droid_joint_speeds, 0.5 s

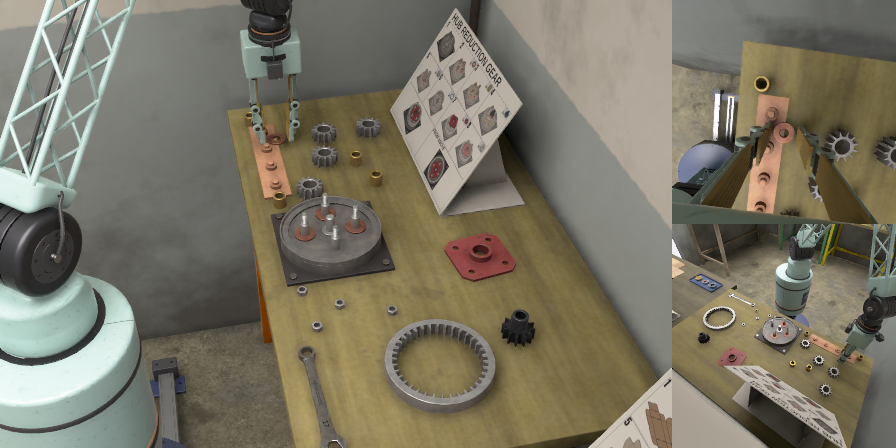R joints 41 38 110 0 33 -41, 573 -474 832, 0 0 -100, -1 -100 0, 50. Torso joints 29. Camera -1043 -289 1938, 74 -15 -65, -21 -98 -1

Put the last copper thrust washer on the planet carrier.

[0.00, 0.00, 0.01, 0.01, -0.02, -0.03, 0.78, 0.000]
